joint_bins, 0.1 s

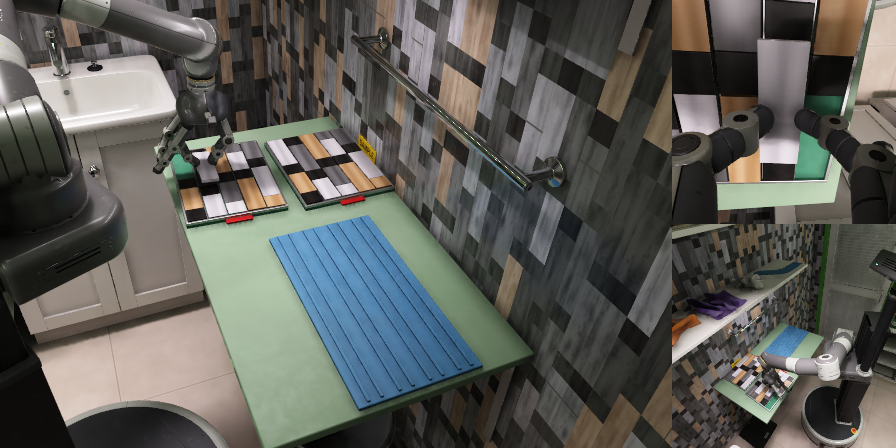R joints -76 69 -71 111 52 83 154, 502 220 64, -7 3 -100, -90 43 7, 17, tips 0 -21 176, 30 108 170, 0 19 178, -30 94 176. Torso joints 824. Base. Camera -162 -827 818, 58 53 -62, 70 -72 3

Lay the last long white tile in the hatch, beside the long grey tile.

122 129 128 125 129 129 135 3 128 128 128 128 128 128 128 128 128 128 128 128 128 128 128 128
